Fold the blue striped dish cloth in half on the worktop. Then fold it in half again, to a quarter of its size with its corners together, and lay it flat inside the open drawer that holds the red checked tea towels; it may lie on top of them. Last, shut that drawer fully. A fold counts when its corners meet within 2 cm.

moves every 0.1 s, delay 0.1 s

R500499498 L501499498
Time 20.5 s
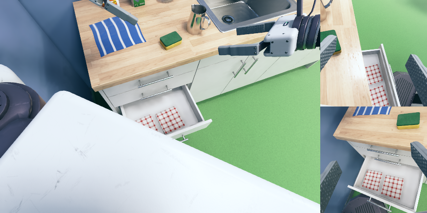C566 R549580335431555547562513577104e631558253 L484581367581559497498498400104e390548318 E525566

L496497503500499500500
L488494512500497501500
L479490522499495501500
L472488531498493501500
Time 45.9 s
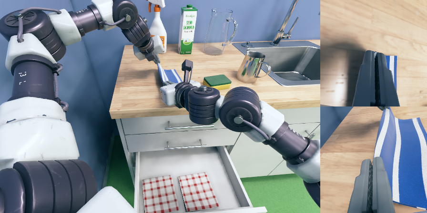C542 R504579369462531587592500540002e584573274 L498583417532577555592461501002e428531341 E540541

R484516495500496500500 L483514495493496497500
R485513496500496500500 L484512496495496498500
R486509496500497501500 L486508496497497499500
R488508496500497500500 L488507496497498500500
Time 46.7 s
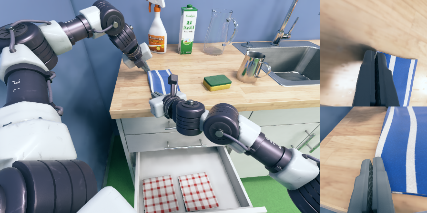C542 R494589367455531584588499547002e580578274 L487592415532582547589457514002e422536339 E540541

R500499498
hold
R499498497500500500510 L498497498500499500510
R497496496 L496495497
R495495495500500500521 L494494496501500500519
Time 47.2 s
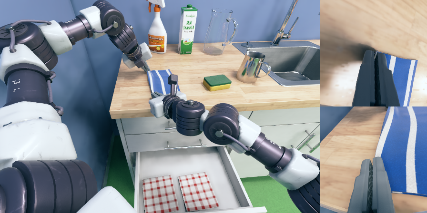C542 R494589367455531584588499547003e580578274 L487592415532582547589458514004e421536339 E540541

R494495495 L493493495
R496496496 L494494496
R498497497
hold
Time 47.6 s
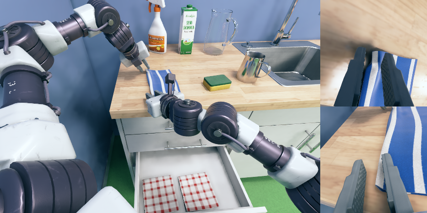C542 R492587366456531584588499547024e579578275 L485590414532582548589457514023e419536338 E540541

hold
hold
R500490496 L496489498500500500503e501493499
R502482491e501495501 L493479497500501500506
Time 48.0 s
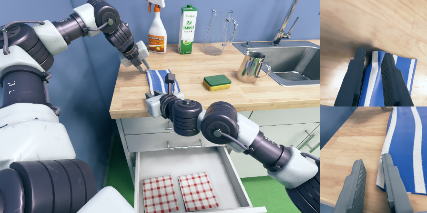C542 R491587366456531584588500547024e579577275 L484590414532582548589458514023e419536338 E540541

R510477483 L493471496501503501500
R520478476498500499497 L496472494501506502500
R529483470497499499500 L504477494502511503500
R535491467496499498496 L510484493503516504500
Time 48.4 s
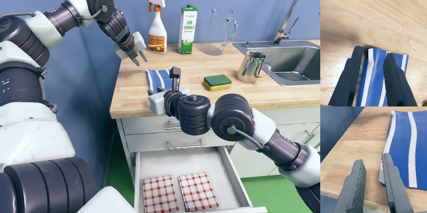C542 R496579360456532584588500547024e584574274 L482580413533582547590458509029e419532336 E540541

R538495466496499498500 L512488492504518505500
R538495466495499498500 L513488492504518505500
R538496466495499498500 L513488491504518504500
R538496466495499497496 L513487491504518504500
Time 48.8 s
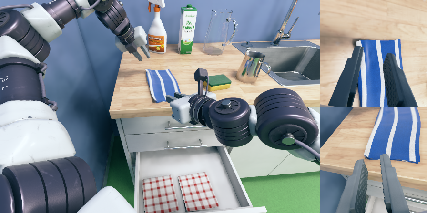C542 R510576346455538581588500548020e598568267 L486574411538582542592465485029e421529337 E540541

R538496465496499497500 L512488491504518504500
R538497464495499497500 L513487492504518504500
R537500464494498497500 L512488491503518505500e512486501
R536502464494497497496 L513488491504518505500e514484501
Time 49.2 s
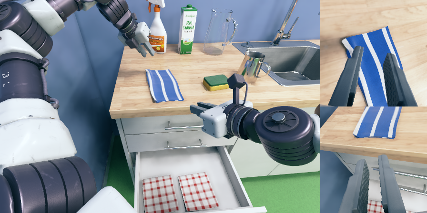C542 R526575332456544578587500549016e611562255 L492570408544582536587472459029e423526337 E540541

R537505462493497496500 L512489491504518504500
R536507461493496495500 L512489491504518504500
R535508461492496495500 L512488491503518504500
R535509461492495495496 L512488491503518505500
